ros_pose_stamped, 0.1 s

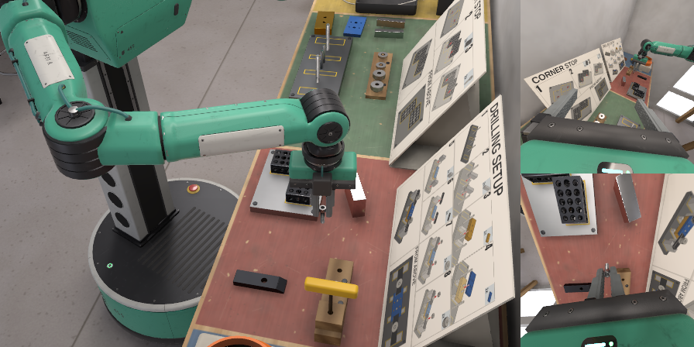R 703 -178 108, 1 -1 -100, 87 50 0, 12. L 468 434 331, 65 -68 -33, -71 -70 3, 110. Base. Camera 1074 -786 886, -46 55 -69, 80 59 -7
right_pose: {position: {x: 0.7032, y: -0.1780, z: 0.1075}, orientation: {x: 0.501, y: 0.865, z: -0.003, w: 0.009}}
right_gripper: {position: 0.0121}
left_pose: {position: {x: 0.4677, y: 0.4344, z: 0.3314}, orientation: {x: 0.755, y: -0.309, z: 0.529, w: 0.233}}
left_gripper: {position: 0.1100}
base: {forward: 0.0000, left: 0.0000, turn_left: 0.000}

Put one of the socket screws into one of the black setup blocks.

right_pose: {position: {x: 0.6769, y: -0.1580, z: 0.1087}, orientation: {x: 0.289, y: 0.957, z: -0.005, w: 0.005}}
right_gripper: {position: 0.0005}
left_pose: {position: {x: 0.4675, y: 0.4342, z: 0.3316}, orientation: {x: 0.755, y: -0.309, z: 0.529, w: 0.232}}
base: {forward: 0.0000, left: -0.0001, turn_left: 0.000}
